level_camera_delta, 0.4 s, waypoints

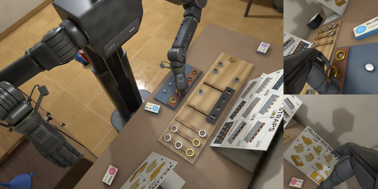R -297 495 155, 0 100 0, 73 0 -68, 81, tips 13 -10 103, 18 89 104, 3 90 105, -11 90 102, -24 88 86. L 48 872 533, 0 100 0, -12 0 99, 18, tips 14 -18 91, 14 -59 92, 6 -38 53, -8 -35 47, -18 -35 43. Base. Camera 1690, -15 84 52, 99 17 0

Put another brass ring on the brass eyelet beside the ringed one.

R500500500500500500500 L499516498500500500485t500494498i501508497m500500500r500501501l500500500 B500500500
